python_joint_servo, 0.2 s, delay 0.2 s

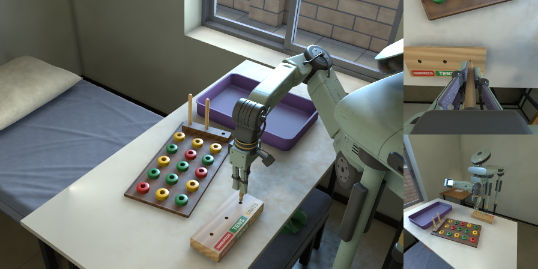R joints 20 109 -71 134 -63 90 -87, 417 250 114, 0 0 -100, 40 -91 0, 11. Torso joints 577. Base. Camera -376 884 1065, 67 -42 -61, -51 -86 2
arm.servo_j([0.352, 1.902, -1.232, 2.339, -1.101, 1.568, -1.514])
arm.gripper.move(0.011)
torso.move(0.577)
base.move(0.000, 0.000, 0.000)

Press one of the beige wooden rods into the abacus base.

arm.servo_j([0.349, 1.893, -1.256, 2.355, -1.122, 1.553, -1.504])
arm.gripper.move(0.000)
